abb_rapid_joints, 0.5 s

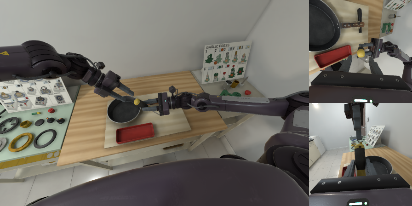R joints 70 66 -102 117 1 26 -119, 437 -25 198, 17 97 -17, 99 -17 0, 32. L joints -48 136 46 112 -24 42 -14, 450 50 275, -12 -66 -75, -13 -73 67, 52. Torso joints 730. Base. Camera 128 -15 632, 59 -11 -80, -19 -98 0
T_ROB_R: MoveAbsJ [69.7,66.1,-101.7,117.3,1.4,25.8,-119.2], vmax, fine, tool0;
T_ROB_R: g_MoveTo 32.4;
T_ROB_L: MoveAbsJ [-47.5,135.8,45.9,112.1,-23.8,42.4,-14.3], vmax, fine, tool0;
T_ROB_L: g_MoveTo 51.5;
Set_torso [729.9];
Set_base [0.0,0.0,0.0];

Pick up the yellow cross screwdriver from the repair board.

T_ROB_R: MoveAbsJ [69.7,66.2,-101.7,117.4,1.4,25.7,-119.2], vmax, fine, tool0;
T_ROB_R: g_MoveTo 0.0;
T_ROB_L: MoveAbsJ [-54.4,141.1,47.2,112.5,-19.5,34.5,-12.6], vmax, fine, tool0;
Set_base [0.0,0.1,0.0];
